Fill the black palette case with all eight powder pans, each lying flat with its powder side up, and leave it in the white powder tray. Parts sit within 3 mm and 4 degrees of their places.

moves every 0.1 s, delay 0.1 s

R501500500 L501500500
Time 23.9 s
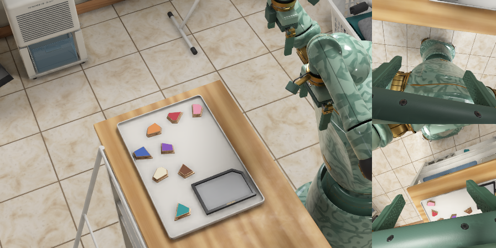C550 R556805578500600499531499405110e550789639 L574810515501600499469501595110e603790458

B500500505
B502501517
B504503533
R500499498 B505504547
B506504559
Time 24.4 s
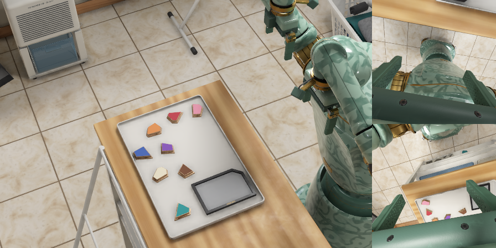C550 R555805571500600499537499407110e546789633 L577810510501600499463501593110e608790455

L501499500 B506504566
B506505569
B506505567
B506505560
B505504549
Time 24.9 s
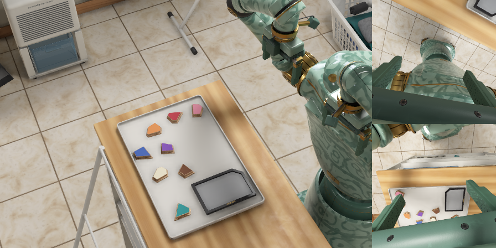C550 R554805546500600499559499419110e531789604 L591810491501600500441501581110e634790447

B504502536
B502501518
hold
hold
hold
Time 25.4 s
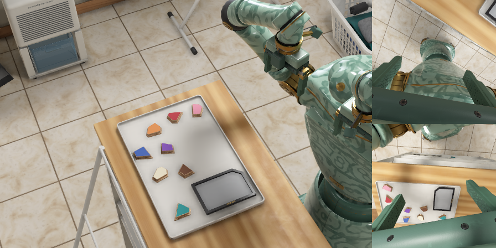C550 R556805537501600499566499425110e527789590 L597810486501600500434501575110e646790445

hold
R493505498500504500460
R484512497500508500460e492507504
R472521494500514500460
R463528491500519500472
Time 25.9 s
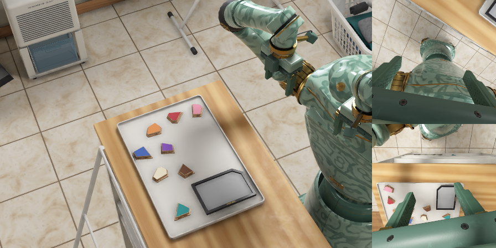C550 R551808536501600499559499419070e525791591 L597810486501600500434501576110e646790445

R457534489500523500500
R454537489500526500500
R453538489500527501500
R453538489500527501500
R453538489500527501500
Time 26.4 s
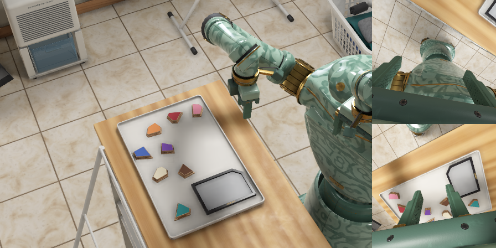C550 R527828530501600500517500401041e512804592 L597810486501600500434501576110e646790445

R453539489500527500500
R454540489499527500500
R455540489499527501500
R455541489500527501500e487529495
R457541489500526501500e488529493
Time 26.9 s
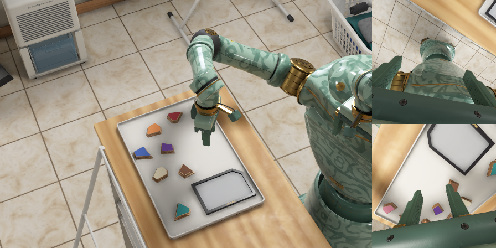C550 R502850523501600500467500406041e504819591 L597810486501600500434501576110e646790445

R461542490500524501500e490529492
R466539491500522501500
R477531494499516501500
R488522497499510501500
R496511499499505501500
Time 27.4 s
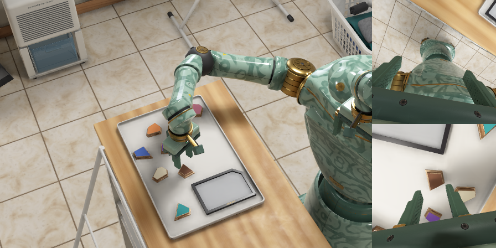C550 R484870519501600500433501425041e499833587 L597810486501600500434501576110e646790445

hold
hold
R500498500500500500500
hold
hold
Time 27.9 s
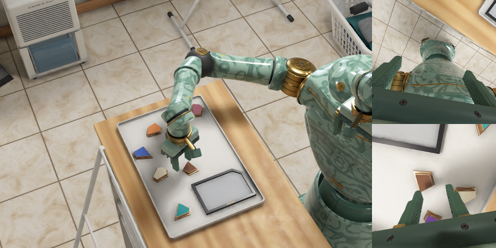C550 R484872519501600500431500427041e498835587 L597810486501600500434501576110e646790445

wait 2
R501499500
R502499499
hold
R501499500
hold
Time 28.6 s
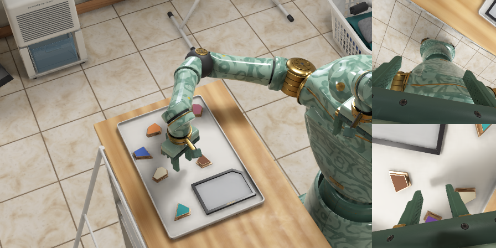C550 R484872519501600500431500427041e498835587 L597810486501600500434501576110e646790445

hold
R506495504500502500500
R513492509500503500500
R525497517500505501500
R533506523500506500500
R528511519500505500500
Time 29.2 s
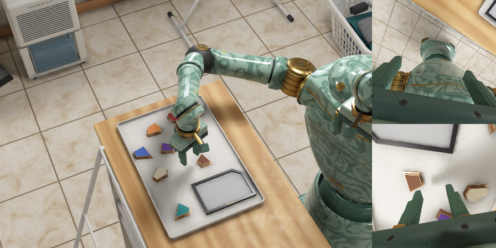C550 R492871524500600499427499431041e499835591 L597810486501600500434501576110e646790445

R516512511500503500500
R508508505500502499500
hold
hold
hold
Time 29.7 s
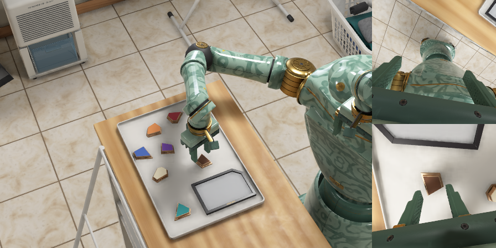C550 R498875528500600499424499435041e499839598 L597810486501600500434501576110e646790445

R500505500501500500500
R500510500
R500511500
R500508500
R500504500
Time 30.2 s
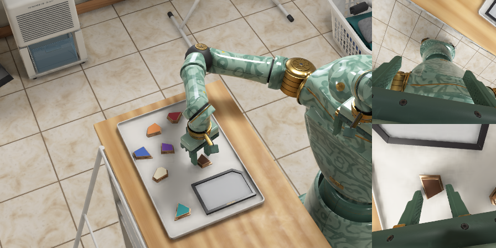C550 R498878528500600500424500435041e499840598 L597810486501600500434501576110e646790445

R500501500500500500482
hold
R501500500
hold
R501499500
R501493500500500500495
